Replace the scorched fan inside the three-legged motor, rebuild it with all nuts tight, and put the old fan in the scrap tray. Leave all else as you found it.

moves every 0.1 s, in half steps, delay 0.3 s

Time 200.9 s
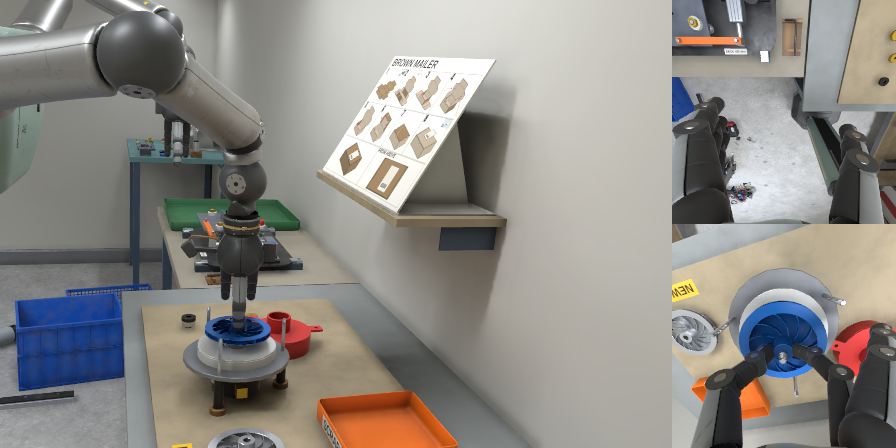C513 R470606511500600500486500599017t500481644i523593637m500516646r477594637e445500449 L410561657501600500524500403126t500576645i523426647m500426647r477426647e340459665

R496444499e490466497
R500432500i500494503r500498501
R521426508500504500500
R544428521500510500500i500495502r500499500
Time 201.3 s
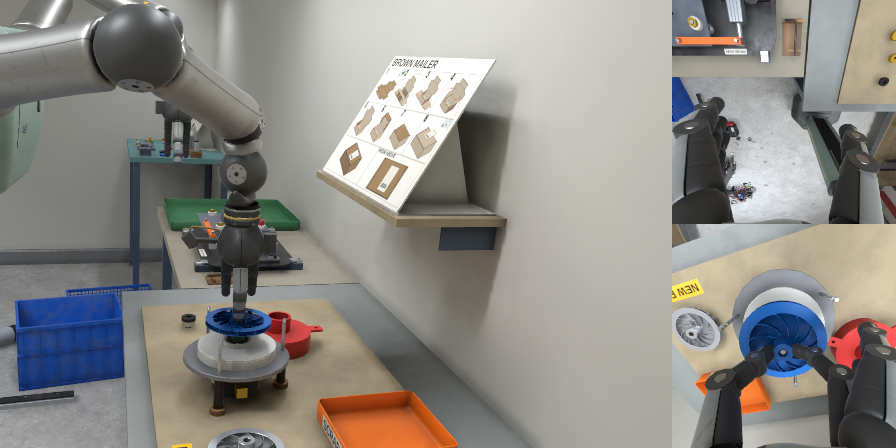C513 R470596510500600500486500599017t500481644i523585642m500516646r477586642e444496448 L410561657501600500524500403126t500576645i523426647m500426647r477426647e340459665

R570442532500516500500i500496502r500497501
R589460539499518502500e522476579
R596494543500520500500r500495502e528492593
R593528540499520498500r500495502e532520594
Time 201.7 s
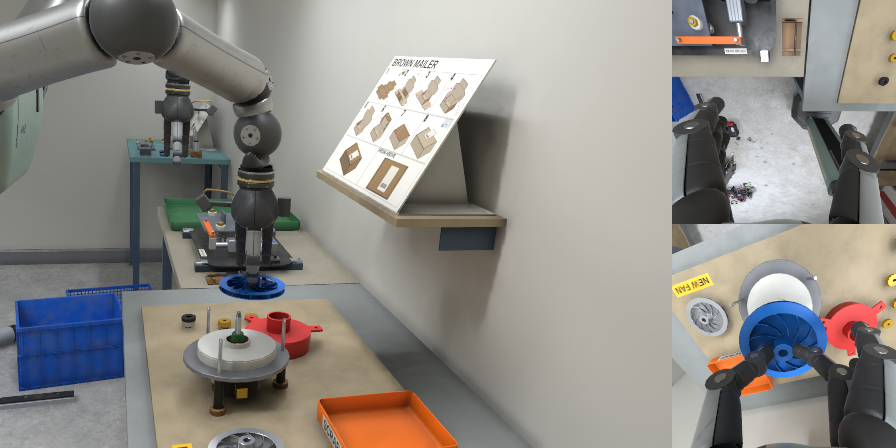C513 R479584514500600500492500600017t500481644i523579644m500516646r477584642e444490453 L410561656501600500524500403126t500576645i523426647m500426647r477426647e340459665

R574566531499516498500e533548584
R558590522501512498500e528564570
R540604513501508498500e522574554
R527612508501506498500e517576544
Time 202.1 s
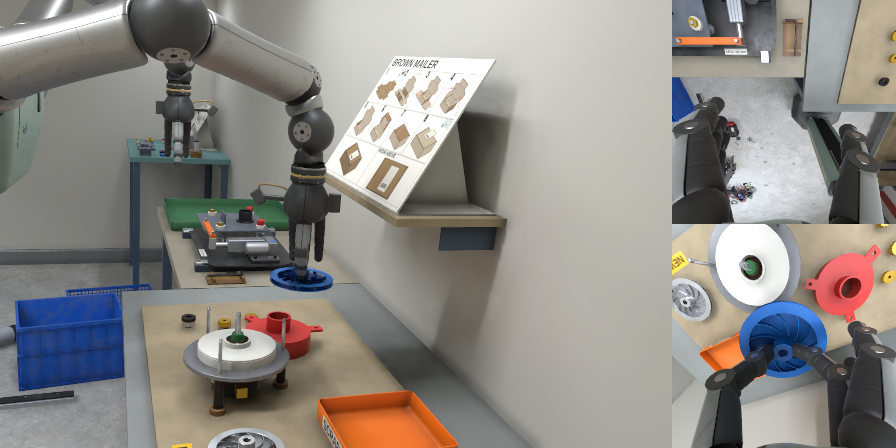C513 R499589524500600499506501600017t500481644i523578645m500516646r477579644e451493472 L410561657501600500524500403126t500576645i523426647m500426647r477426647e340459665

R515612504501504498500e512576539
R508604500501502498500e508572531
R502592499e503564528
R499572498e499556518
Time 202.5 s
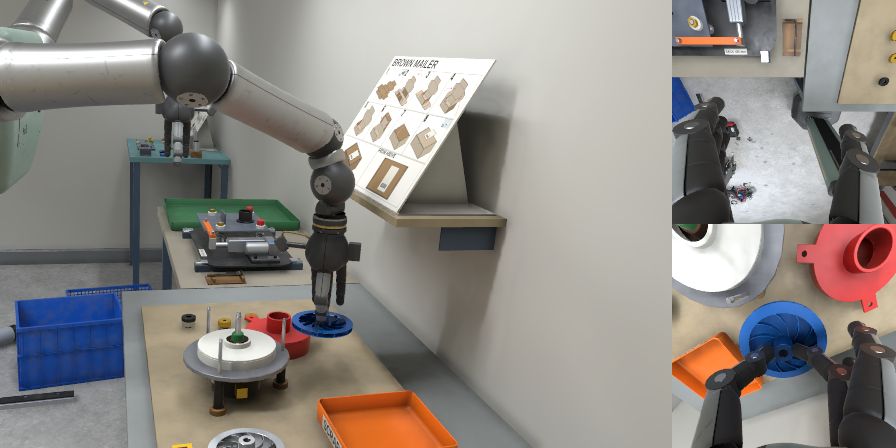C513 R507612527500600499512501599017t500481644i523578645m500516646r477579644e454508483 L410561657501600500524500403126t500576645i523426647m500426647r477426647e339460665

R497554497
R497534497
R499518498
R497512497
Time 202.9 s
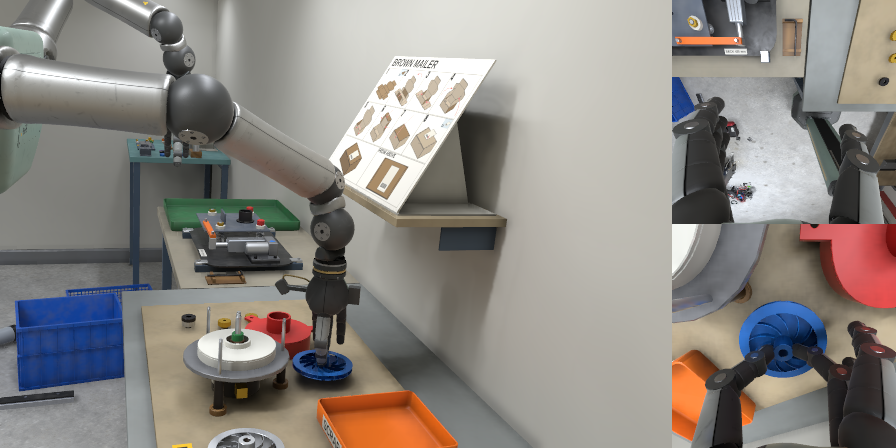C513 R507630527500600499512500599017t500481644i523578645m500516646r477579644e455520487 L410561657501600500524500403126t500576645i523426647m500426647r477426647e339459665

hold
hold
hold
hold
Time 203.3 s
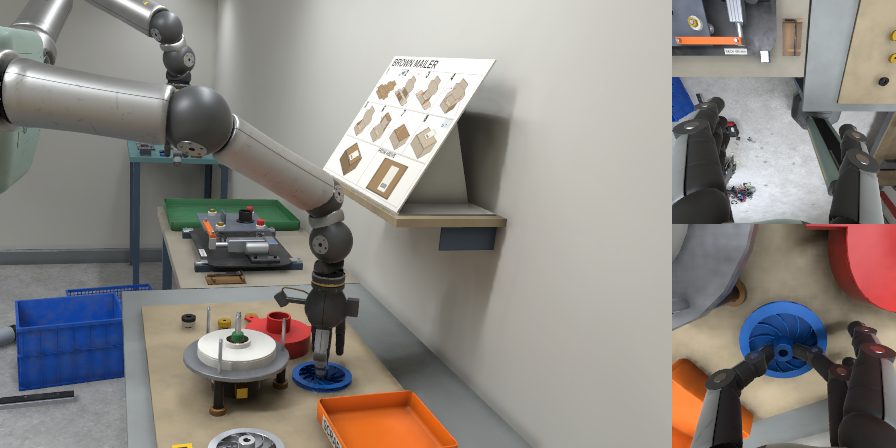C513 R507633527500600500512500599017t500481644i523578645m500516646r477579644e455522487 L410561657501600500524500403126t500576645i523426647m500426647r477426647e339459665

R499500498
R499504498
R498506499
R497498497
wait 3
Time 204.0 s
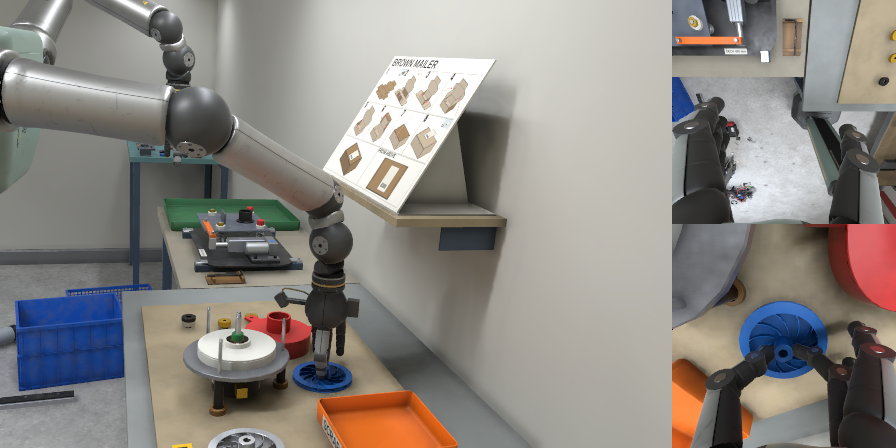C513 R507633527501600500512500599017t500481644i523578645m500516646r477579644e455522488 L410561657501600500524500403126t500576645i523426647m500426647r477426647e339459665

hold
hold
R498498499t500512496m500483494
R498496499t500502499m500497499
Rt500499500m500501500
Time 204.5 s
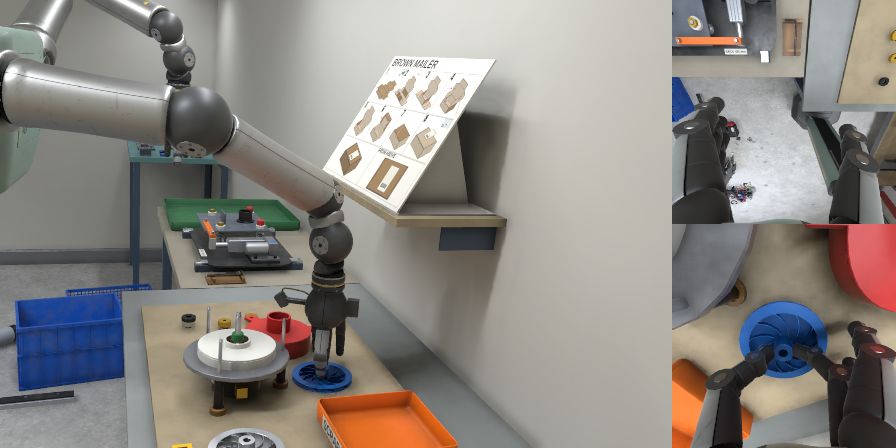C513 R507633527500600500512500599017t500481644i523578645m500516646r477579644e455522487 L410561657501600500524500403126t500576645i523426647m500426647r477426647e339459665

R497496497
R497494497t500499500
R499490498t500499500m500500499
R499472498t500496500m500503500
R493452496t500491500i500511494m500509500r500511494
